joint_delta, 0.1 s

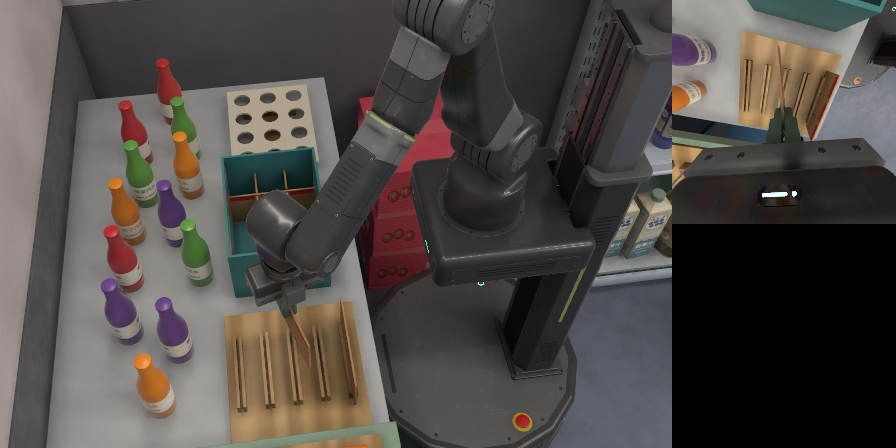R joints -38 34 97 0 48 111, 447 222 169, 0 0 -100, -96 -30 0, 2. Torso joints 473. Base. Camera 453 873 1238, -8 -60 -79, -99 14 0

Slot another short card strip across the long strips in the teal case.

R535459512500530373498 B500500500
